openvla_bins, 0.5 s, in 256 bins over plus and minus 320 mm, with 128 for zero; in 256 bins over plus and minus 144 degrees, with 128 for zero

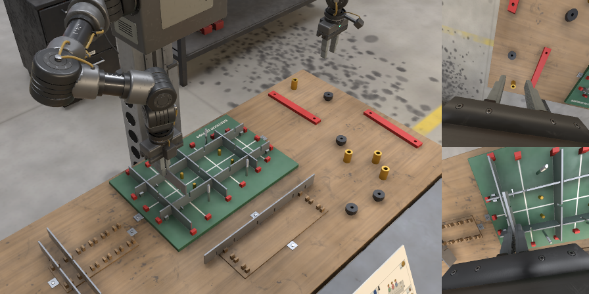R -158 64 1393, -1 74 68, 74 -45 50, 4. L 370 -329 1718, -1 74 68, -71 47 -52, 40. Base. Camera 1124, 1 -74 -68

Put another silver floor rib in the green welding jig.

167 101 157 128 128 128 0 128 128 128 128 128 128 92 128 128 128
